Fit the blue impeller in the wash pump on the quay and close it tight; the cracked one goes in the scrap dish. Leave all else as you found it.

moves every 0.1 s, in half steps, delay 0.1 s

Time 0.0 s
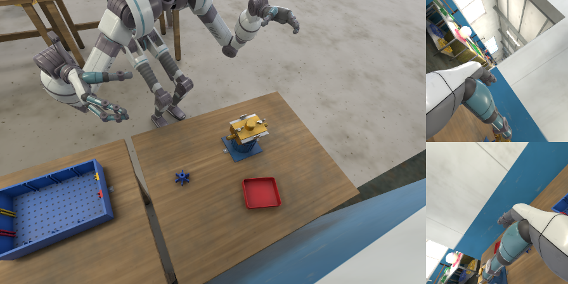C558 R445619363599510507505510401119t521486652i530630654m506630655e351710435 L589621480476497403403509523119t521513652i530370654m506370654e559726594

hold
B501501495
B504505482
B508509464
B512513447
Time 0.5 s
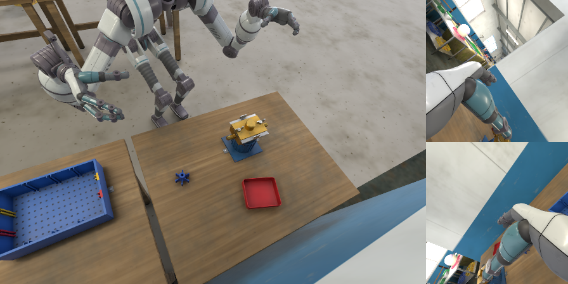C558 R437619363599510502501510401119t521486652i530630654m506630655e348710439 L587620473472497404404509528119t521513652i530370654m506370654e562726588

B515516436
B516517431
B516517432
B515515438
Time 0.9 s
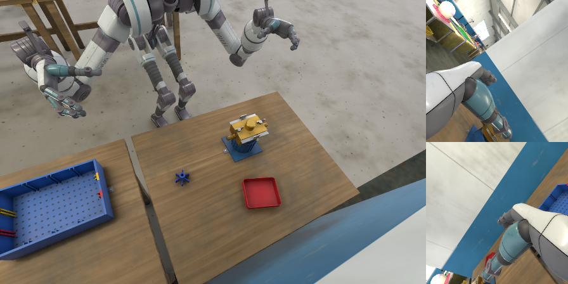C558 R410619366598510483482510402119t521486652i530630654m506630655e336710457 L578621446454497411411509545119t521513652i530370654m506370654e575726563

B512513449
B508508465
B503504484
hold
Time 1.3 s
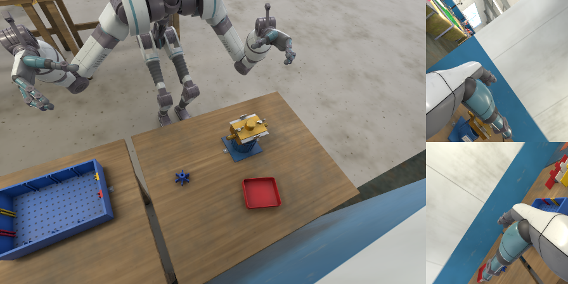C558 R395619369596510473472510405119t521486652i530630654m506630655e331710468 L570621430445497417417509555119t521513652i530370654m506370654e580726547

hold
hold
hold
hold
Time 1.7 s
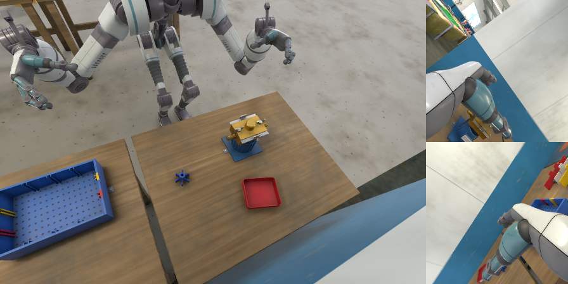C558 R395619369596510473472510405119t521486652i530630654m506630655e331710468 L570621431445497416417509554119t521513652i530370654m506370654e579726548

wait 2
E507500
E529500
E562500
E594500
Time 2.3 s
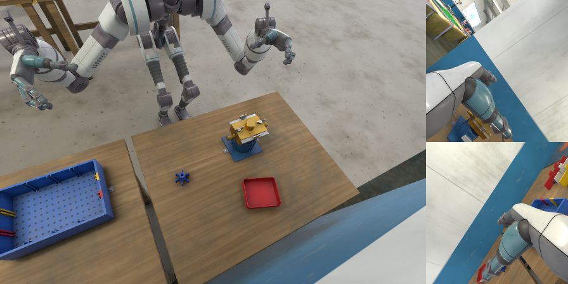C558 R395619369596510473472510405119t521486652i530630654m506630655e331710468 L570621431445497416417509554119t521513652i530370654m506370654e579726548

E614500
E613500
E593500
E559500
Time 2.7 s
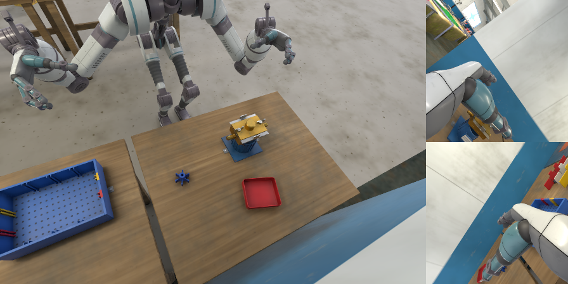C558 R395619369596510473472510405119t521486652i530630654m506630655e331710468 L570621431445497416417509555119t521513652i530370654m506370654e580726548

hold
hold
hold
hold
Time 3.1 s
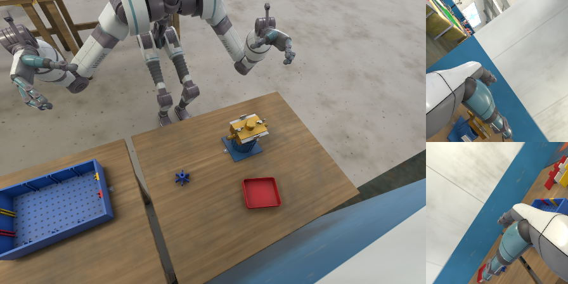C558 R395619369596510473472510405119t521486652i530630654m506630655e331710468 L570621431445497416417509555119t521513652i530370654m506370654e580726548

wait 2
Lt501500500i500499500
Lt525485503i501491497m500495500
Lt562449494i504473486m500483497
Lt571414472i506462476m500465490
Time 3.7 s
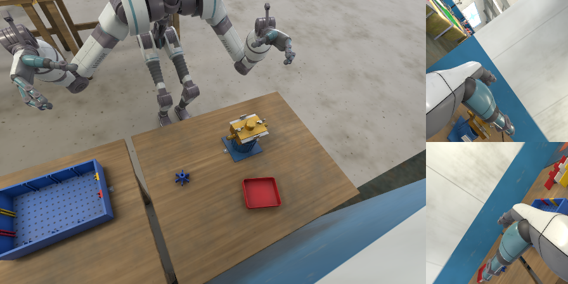C558 R395619369596510473472510405119t521486652i530630654m506630655e331710468 L570621431445497416417509555114t553495655i531360649m506363654e579726548

Lt540395448i506465473m500456480
Lt493410447i504481483m501462476
Lt474447468i502491490m501483486
Lt481479489i500498498m500494494
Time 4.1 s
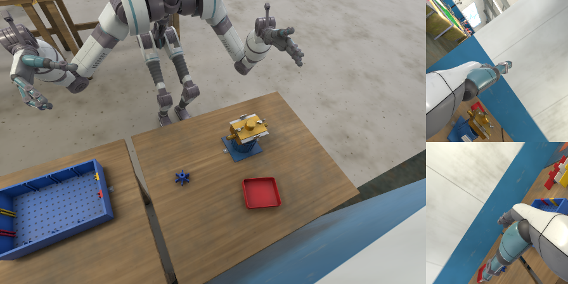C558 R395619369596510473472510405119t521486652i530630654m506630655e331710468 L570621431445497416417509555038t585381596i537329628m506315630e580726548

Lt494500502i495512510m499512509
Lt494518513i489549528m499557525
Lt483535515i489585528m500611502
Lt469549507i495583512m503609454
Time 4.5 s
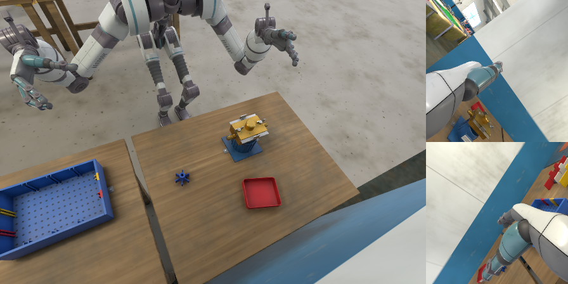C558 R395619369596510473472510405119t521486652i530630654m506630655e331710468 L570621431445497417417509555000t570394608i526382657m505382654e580726548

Lt461550492i500558497m503563445
Lt474533491m502517466
Lt485517493
Lt490506497i499497500m501501493
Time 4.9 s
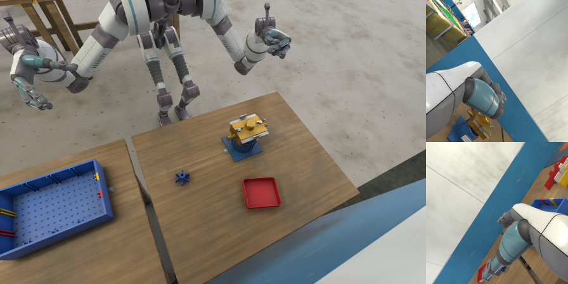C558 R395619369596510473472510405119t521486652i530630654m506630655e331710468 L570621431445497416417509554000t539445606i526439654m508445598e579726548

Rt501500500i500501500 Lt494501497i500500499
Rt525515503i501509497m500505500 Lt499500498m500500497
Rt562551494i504527486m500517496 Li500499500
Rt571586472i506538476m500535490
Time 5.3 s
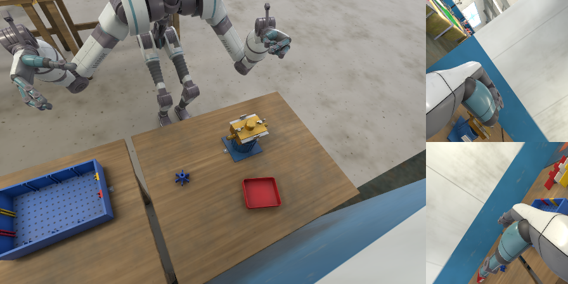C558 R395619369596510473472510405114t553505655i531640649m506638654e331710468 L570621431445497416417509555000t533448604i526442653m508446593e579726548

Rt540605448i506535473m501544480 Lt499498498
Rt494590447i504519483m501532482
Rt474554468i502509490m500517486 Lt499497497
Rt480521489i500502498m500507493 Lt499497497
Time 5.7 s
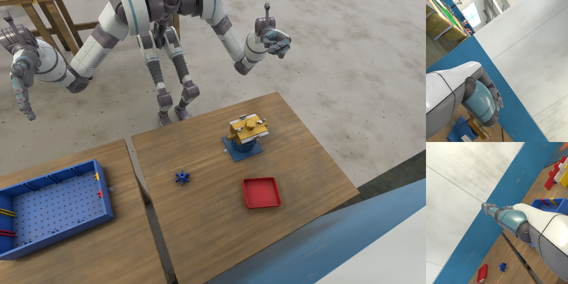C558 R395619369596510473472511405036t585620595i537671628m506682633e331710468 L570621431445497416417509555000t532448603i526442653m508446593e579726548

Rt495499504i495488510m499491507 Lt499497497
Rt494482513i489451528m499442524 Lt499497497
Rt484466516i489415528m500389501
Rt469453507i495417512m503394457 Lt499497498
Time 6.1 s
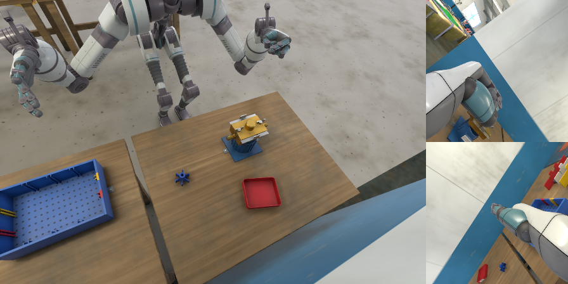C558 R395619369596510473472510405000t570606608i526618657m505616653e331710468 L570621431445497416417509555000t531448602i526442653m508446593e580726548

Rt460450492i500442497m504438441
Lt499497498
Rt484482493
Rt488492496i499503500m500499496
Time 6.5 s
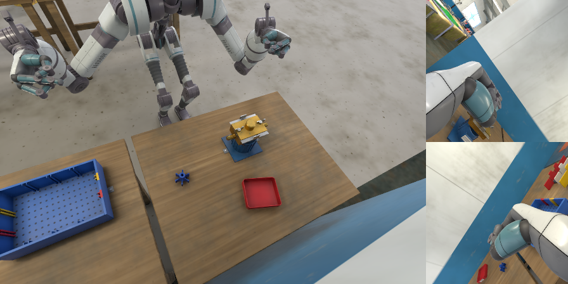C558 R395619369596510473472510405000t544562606i527553651m509555595e331710468 L570621431445497416417509555000t530448602i526442653m508446593e580726548

Rt489494497i498508501
R503500499t489493498i498509501
R509498501499496497500t491496496
R519494501502494494500t496497497i499501499
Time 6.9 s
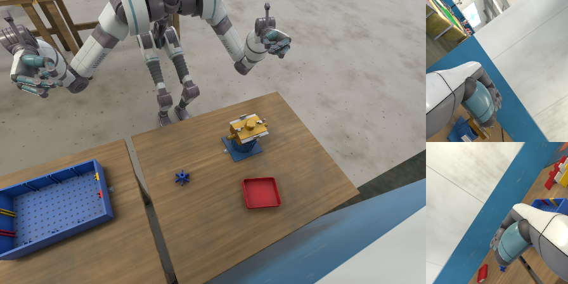C558 R396619369596509474473510404000t533555604i526561652m509554593e331710468 L570621431445497416417509555000t530448602i526442653m508446593e579726548

R528492502504490491500t497499497i499501501
R537490503503488488500i500499500
R544486503504484483500i500501501
R553484504506480480500i500498500
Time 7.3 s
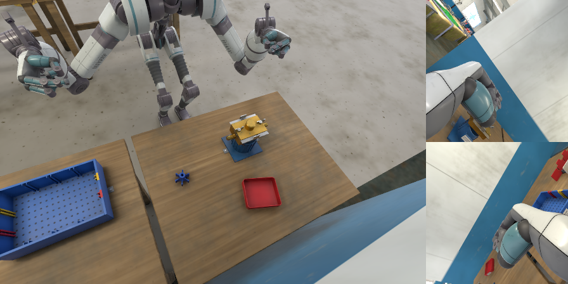C558 R403617370598502482482515403000t530554601i526561653m509554593e333710465 L570621431445497416417509554000t530448602i526442653m508446593e579726548

R559480505507478478500e512498479
R564476509509476475500t499501499i500497500e511496476
R569472512512472472500i500498500e516498472
R572470514514468468500i501496499e519498467
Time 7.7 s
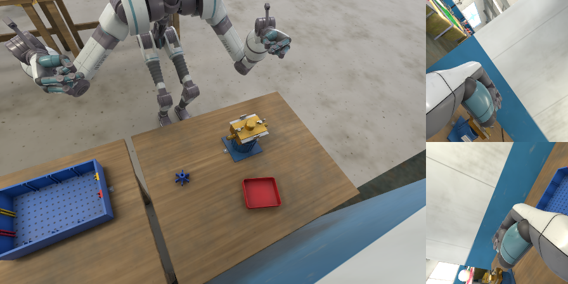C558 R416611373599485499502523403000t530554600i526559653m509554593e335709459 L570621431445497416417509554000t530448602i526442653m508446593e579726548

R577466515517466468500i500499500e522496464
R577462518519464467500e523496462
R577458518523464465500i499502501e527494460
R576458519527462463500e527494460
